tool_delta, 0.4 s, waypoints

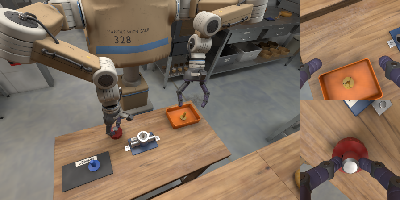R -113 583 346, 0 100 0, -36 0 -93, 20, tips 0 -18 146, 0 19 147. L 209 456 405, 1 84 -54, -100 0 -3, 80, tips 0 49 146, 0 -48 147. Base. Camera 627, 5 74 67, 100 -7 0

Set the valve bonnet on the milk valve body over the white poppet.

R500501495500500500483t500511496i500484494 L500500500500500500501t500500500i500500500 B500500500
